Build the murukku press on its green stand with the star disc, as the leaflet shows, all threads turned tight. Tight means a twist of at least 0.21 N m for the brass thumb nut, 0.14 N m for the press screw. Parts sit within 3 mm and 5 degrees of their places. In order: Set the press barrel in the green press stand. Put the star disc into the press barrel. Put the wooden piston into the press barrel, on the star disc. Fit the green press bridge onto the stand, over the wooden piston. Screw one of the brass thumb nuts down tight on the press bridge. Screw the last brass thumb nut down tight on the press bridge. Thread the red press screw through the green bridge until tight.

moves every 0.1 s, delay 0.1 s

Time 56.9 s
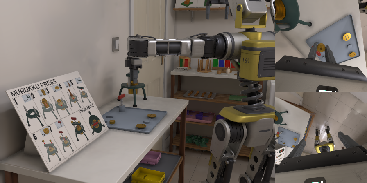C513 R615498684500600500596500528110e674463649 L496578645500600500548499412026e501526576

L504482549500489500500e501484549
L503483551501488501500e504488550
L504484551501488500500e508491550
L504485550500488500500e513489550
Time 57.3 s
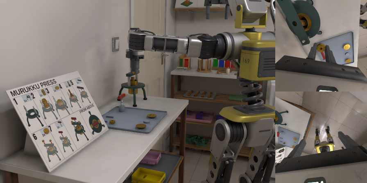C513 R615497685500600500596500528110e674463649 L498570666500600500562500422026e503521597

L504484550500488501500
L504483550501489501500
L504486548501489500500
L503500540500488500500
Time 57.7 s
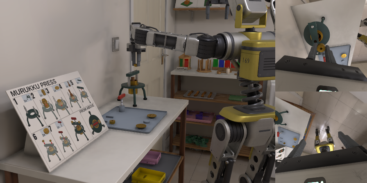C513 R615498684500600500596500528110e674463649 L499563688500600500575500434026e512516620

L502514530500489500500
L499522516501491501500
L499521506501494501500
L499513500500497500500
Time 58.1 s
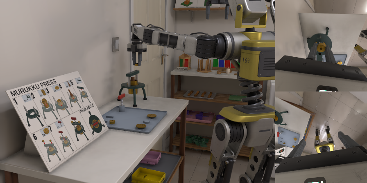C513 R615498685500600500596500528110e674463649 L500569699500600500584500446026e518520629

hold
hold
hold
L500501500
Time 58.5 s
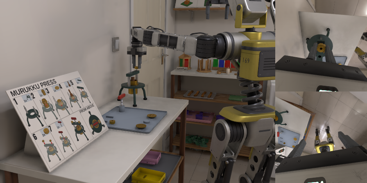C513 R615498684500600500596500528110e674463649 L500571699500600500585500447026e518520629

L499503501
L499504501
L500504500500503500500
L500502500500522500500
